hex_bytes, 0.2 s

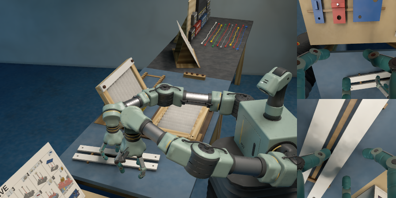R -163 1006 1214, 0 100 1, -19 1 -98, 66, tips 0 -41 146, 35 20 147, -35 20 146. L -59 855 953, 0 100 0, -99 0 -12, 68, tips 0 42 147, 37 -21 146, -36 -21 146. Base. Camera 1886, 0 50 87, 100 0 0

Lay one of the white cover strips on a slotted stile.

7F48038AF80080080089880080080080080080080080080080080080080080080084F800800800800800800800800800800800800
